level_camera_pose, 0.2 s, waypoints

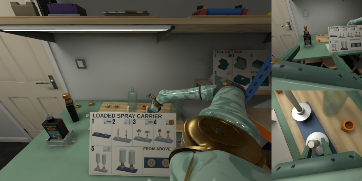R 86 490 526, -49 86 14, 29 1 96, 31. L -408 285 -77, 12 22 97, 95 25 -18, 110. Base. Head -54 29. Camera 571, 0 48 88, 100 0 0
R522623382451586514529501596031 L398571231512522597595525482110 B500500500 E500500

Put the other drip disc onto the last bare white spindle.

R522623382451586514529501596054
